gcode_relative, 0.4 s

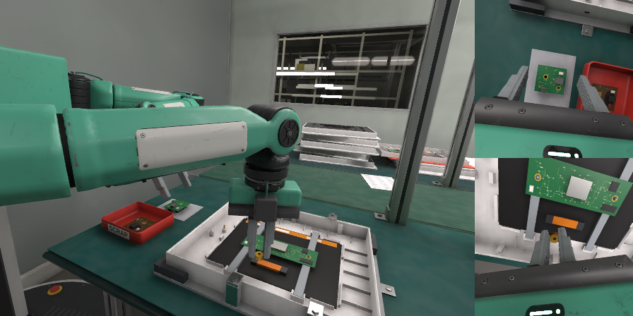R 732 -101 53, 0 1 -100, 99 15 0, 14. L 494 98 61, 50 -15 -85, -27 -96 0, 76. Base. Camera 745 -466 308, -15 96 -25, 98 17 5

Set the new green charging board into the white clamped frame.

T1 G91 G1 X0.0 Y0.0 Z0.0 A0.0 B0.0 C0.0 S0.0
T2 G91 G1 X1.2 Y1.3 Z-27.8 A0.1 B-0.4 C0.5 S67.1
